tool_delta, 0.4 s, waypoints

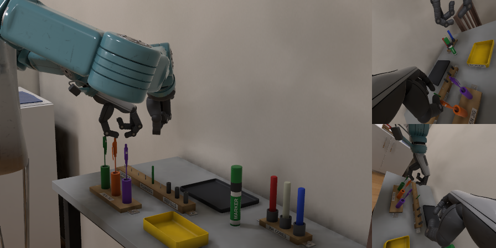R -56 376 1338, 2 99 11, 15 -11 98, 5, tips 17 32 106, 18 62 108, 6 43 74. L -160 442 1509, 2 100 0, -99 2 -10, 4, tips 17 -33 106, 18 -61 108, 6 -44 71. Base. Camera 1384, 0 26 97, 100 -1 0

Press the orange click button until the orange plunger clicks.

R500501501500500500499t500500501i500500500m500500500 L500496516499500500501t500500500i500500500m500500503 B500501500
